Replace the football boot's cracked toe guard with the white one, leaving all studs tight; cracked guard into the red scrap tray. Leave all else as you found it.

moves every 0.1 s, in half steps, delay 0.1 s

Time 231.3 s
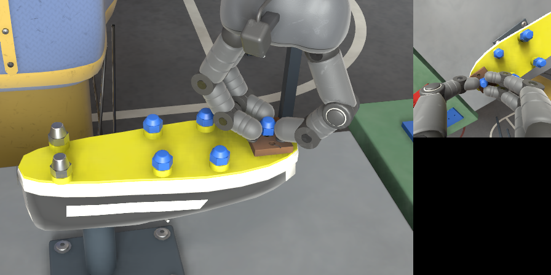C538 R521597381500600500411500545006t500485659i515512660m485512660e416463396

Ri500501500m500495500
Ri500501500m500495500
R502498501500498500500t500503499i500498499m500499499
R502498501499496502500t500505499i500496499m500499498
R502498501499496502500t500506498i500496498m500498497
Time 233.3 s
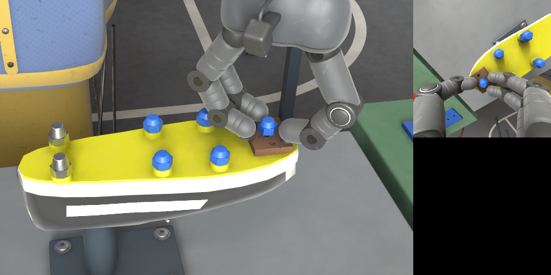C538 R521597381500600500411500545016t500480658i515519660m485519660e417463397

Rt500503500i500495500m500495500
Rt500503500i500495500m500495500
Rt500503500i500495500m500495500
Rt500498500i500495500m500495500
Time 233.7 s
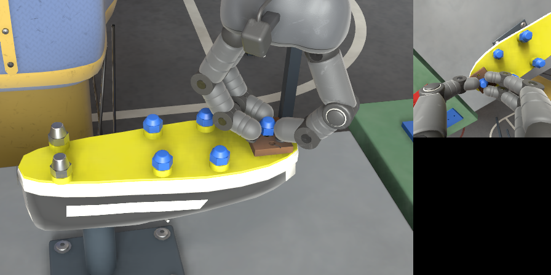C538 R520597380500600500411500545006t500484659i515512660m485513661e417463397

Ri500495500m500494500
Rt500501499i500500499m500499499
R502498501500498500500t500504499i500499499m500498498
R502498501500496500500t500506498i500498498m500497497
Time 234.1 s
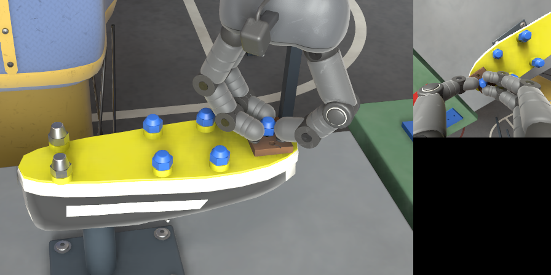C538 R520597381500600500411500545006t500483659i515510660m485511661e417463397

R500498503500496500500t500504498m500497498
R499498502t500500499i500499500m500499500
Rt500497500i500501500m500501500
Rt500496500i500502500m500502500
Rt500495500i500504500m500504500
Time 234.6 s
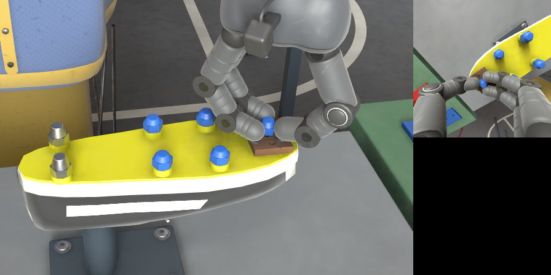C538 R520597381500600500410500543006t500483658i515511660m485512661e417463397

Rt500495500i500505500m500505500
Ri500509500m500509500
Rt500499500i500507500
R500498503m500504499
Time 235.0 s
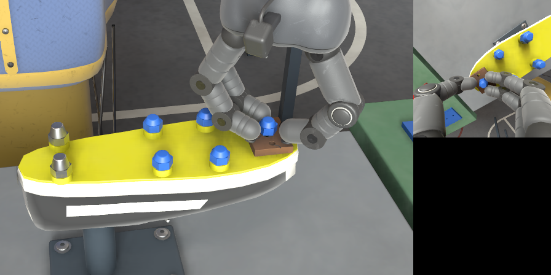C538 R520597380500600500410500543018t500478658i515518660m485519661e417463397

hold
Rm500499500
hold
R500498503500502500500
R500498503500504500500t500505500i500496500m500496500
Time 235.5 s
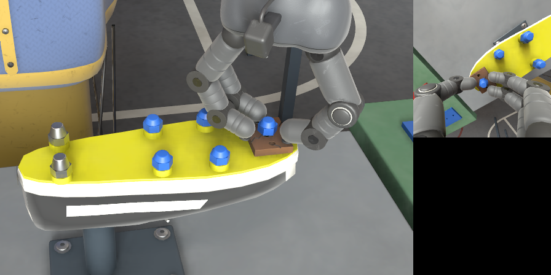C538 R521597381500600500410500543021t500478658i515521660m485521660e417463397

R500498503500504500500i500495500m500495500
Ri500495500m500495500
Rt500503500i500495500m500495500
Rt500503500i500495500m500495500
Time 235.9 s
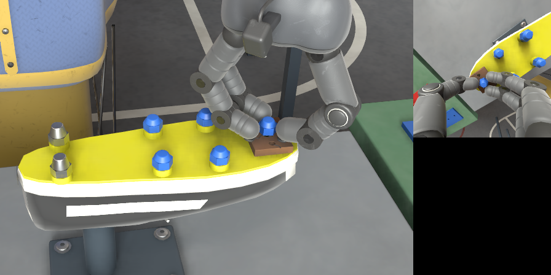C538 R521597381500600500411500545010t500483658i515515660m485515660e417463397

Rt500503500i500495500m500495500
Rt500499500i500495500m500495500
Ri500501500m500494500
Rt500501499i500499499m500499499
R502498501500498500500t500504498i500498498m500499498
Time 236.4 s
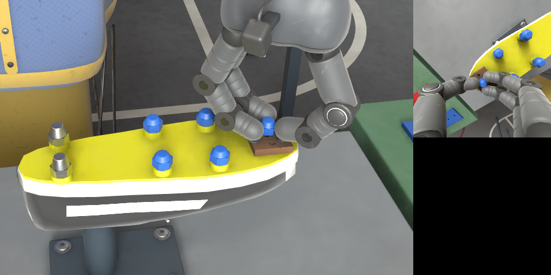C538 R520597381500600500411500545006t500483659i515512660m485510661e417463397

R502498501500496500500t500505498i500496498m500498498
Rt500502499i500498499m500498499
R499498502498498499500t500499500i500499500m500499500
Rt500498500i500501500m500500501
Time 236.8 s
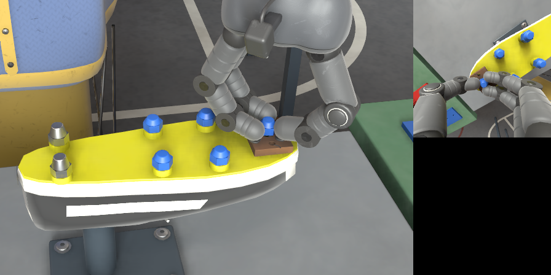C538 R521597381500600500410500544005t500485658i515512660m485511660e417463397

Rt500497500i500503500m500502500
Rt500496500i500504500m500504500
Rt500495500i500505500m500505500
Ri500507500m500510500
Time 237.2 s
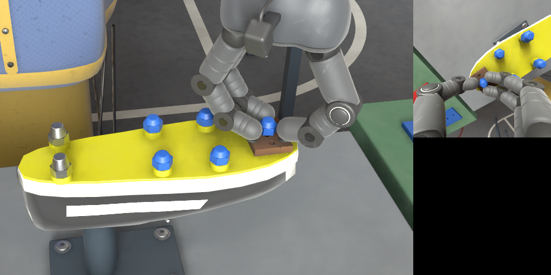C538 R521597381500600500410500543013t500480658i515515660m485514660e417463397

Ri500505500m500510499
Rm500509499
Rm500502500
Rm500498501
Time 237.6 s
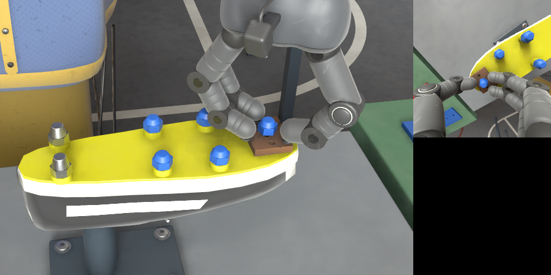C538 R521597381500600500410500543022t500478658i515520660m485524660e417463397

hold
R500496503500502500500m500498500
R500496503500504500500t500504501i500496500m500496500
R499498502500504500500i500495500m500495500
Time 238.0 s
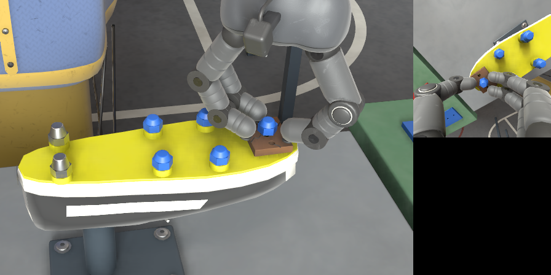C538 R521597381500600500410500544021t500478658i515520660m485521660e417463397

Rt500504500i500495500m500495500
Rt500504500i500495500m500495500
Ri500495500m500495500
Rt500503500i500495500m500495500
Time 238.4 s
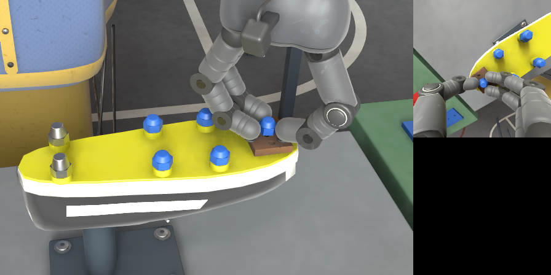C538 R521597381500600500411500545008t500484659i515513660m485514660e416463396

Rt500499500i500495500m500495500
R500498503i500499500m500494500
Rt500500499i500499499m500499499
R500498503500498500500t500503498i500498498m500499498
R500498503500496500500t500505498i500497498m500497497
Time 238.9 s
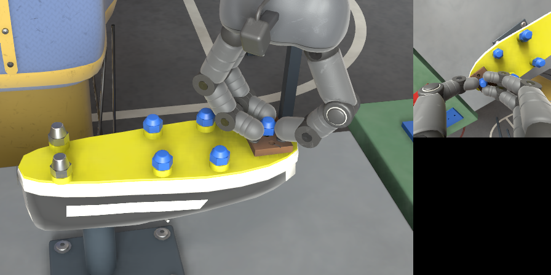C538 R520597381500600500411500545006t500483659i515511660m485511661e416463397

R500498503500496500500t500503499m500497499
Rt500501500i500499500m500499500
Rt500498501i500501501m500501501
Rt500496500i500503500m500503500
Rt500495500i500504500m500504500
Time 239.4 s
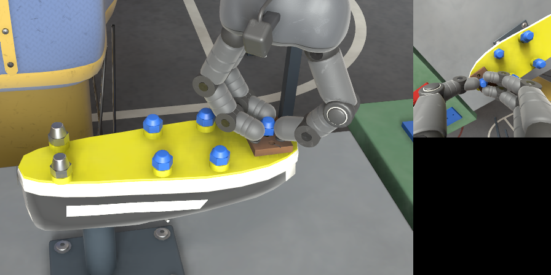C538 R521597381500600500410500543006t500483659i515511660m485512661e416463397

Rt500495500i500505500m500505500
Rt500496500i500509500m500508500
Rt500499500i500507500
Ri500504500
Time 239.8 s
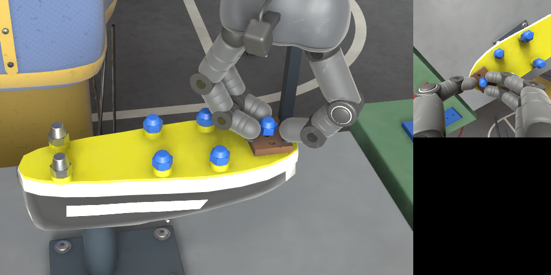C538 R521597381500600500410500543016t500478659i515517660m485517661e417463397

Rm500501500
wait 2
R500498500500502500500
R500498500500504500500t500505500i500495500m500495500
R500498500500504500500m500494500
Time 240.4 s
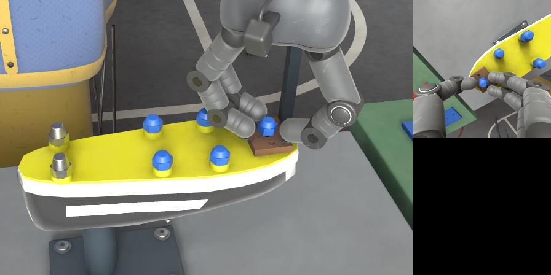C538 R521597381500600500410500544020t500478659i515521660m485521661e416463396

Rt500505500i500495500
Rt500504500i500495500m500494500
Rt500503500i500495500m500494500
Rt500503500i500495500m500494500
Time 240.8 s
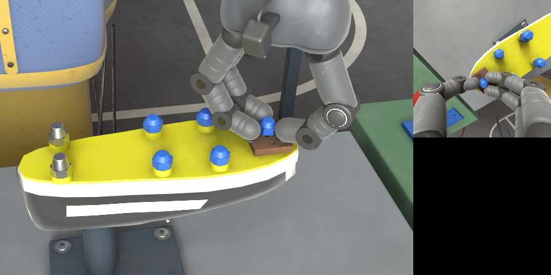C538 R521597380500600500411500545008t500484659i515514660m485514661e416464396

Rt500498500i500495500m500494499
Rt500500499i500499499m500498498
Rt500502498i500499499m500497498
R502498501500498500500t500505497i500498498m500496497
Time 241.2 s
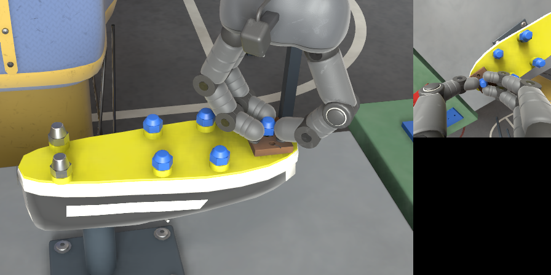C538 R520597381500600500411500545005t500484659i515511660m485512661e416463396

R502498501500496500500t500506497i500497498m500495497
Rt500504498m500496498
R499496502500498500500t500501500i500499500m500499500
Rt500498500i500501500m500501500
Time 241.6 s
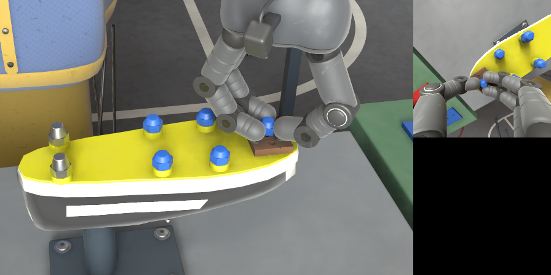C538 R521597381500600500410500544004t500485658i515511660m485512661e416463396

Rt500497500i500503500m500502500
Rt500496500i500504500m500503500
Rt500495500i500505500m500505500
Rt500495500i500508500m500509499
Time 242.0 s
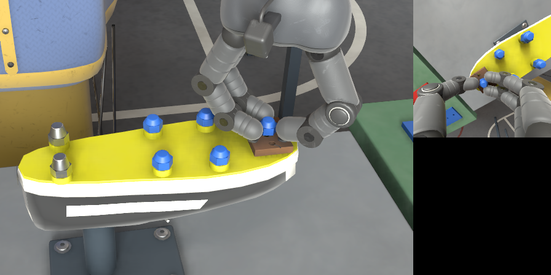C538 R521597380500600500410500543010t500482658i515514660m485514661e416463396

Rt500497500i500506500m500508499
Rm500504499
hold
Rm500499500
hold
R500500503499502502500
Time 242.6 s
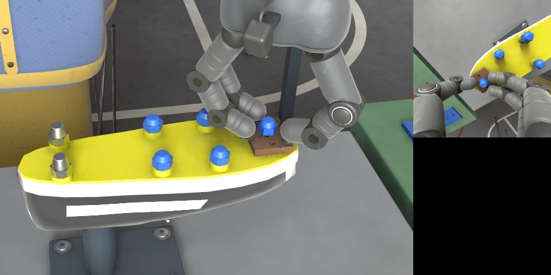C538 R521597380500600500410500543021t500478658i515521660m485521660e416463396

R500500503499504502500t500504500i500496500m500497500
R500500503500504500500t500505500i500495500m500495500
R500498503i500495500m500495500
Rt500503500i500495500m500495500
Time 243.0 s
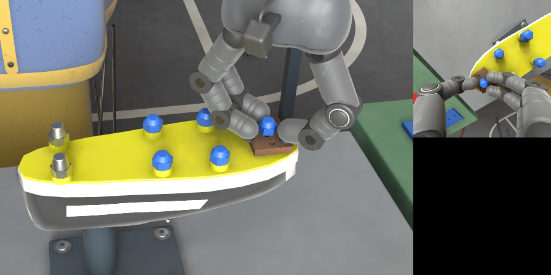C538 R521597380500600500411500545014t500482658i515517660m485518660e417464396

Rt500503500i500495500m500495500
Rt500503500i500495500m500495500
Rt500504500i500495500m500495500
Rt500499500i500500499m500495500
